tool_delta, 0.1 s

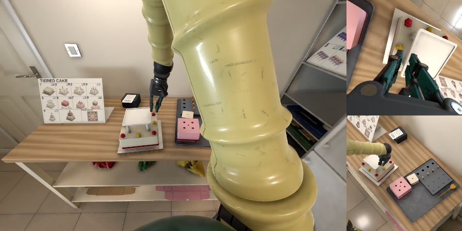R -103 410 595, -26 96 -3, -95 -26 -16, 17. Base. Head -37 38. Camera 616, 0 62 79, 100 0 0

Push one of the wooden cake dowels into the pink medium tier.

R478463487504503492512 B500500500 E501500
